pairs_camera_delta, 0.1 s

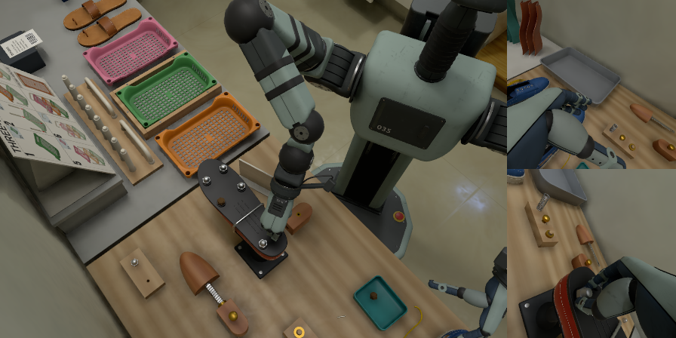R 54 141 957, -2 48 88, -42 79 -44, 4, tips 13 28 104, 13 52 105, 5 38 53, -8 36 47. L 315 245 707, -78 20 59, -13 -98 15, 81, tips 13 10 103, 18 -89 104, 3 -89 105, -11 -90 102. Base. Camera 1093, 0 -48 -88

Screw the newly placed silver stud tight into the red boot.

R: position x=-1 y=+1 z=+0 rotation rx=+0.1 ry=+3.5 rz=+6.6 grip=-4 thumb thumb_x=+2 thumb_y=+5 thumb_z=-1 index index_x=+1 index_y=-4 index_z=-1 middle middle_x=+0 middle_y=+0 middle_z=+0 ring ring_x=+0 ring_y=+0 ring_z=+0 | L: position x=+0 y=+0 z=+0 | base forward=+0 left=+0 turn_left=+0.0
